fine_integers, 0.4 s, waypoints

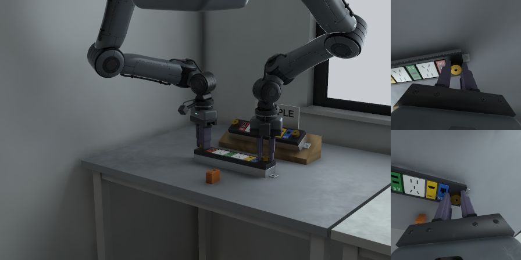R 303 -15 60, 0 -1 -100, 54 -84 0, 25. L 271 226 58, 0 0 -100, 24 97 0, 25. Base. Camera -1069 -1120 611, 67 69 -26, 72 -70 -1
30258,-1535,5967,30115,8765,-43,2488,27144,22628,5776,3849,31168,12,2489,0,0,0

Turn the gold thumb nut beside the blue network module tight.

30252,-1501,5965,31313,-1915,-65,1488,27240,22656,5776,11190,29344,7,1489,-9,10,2
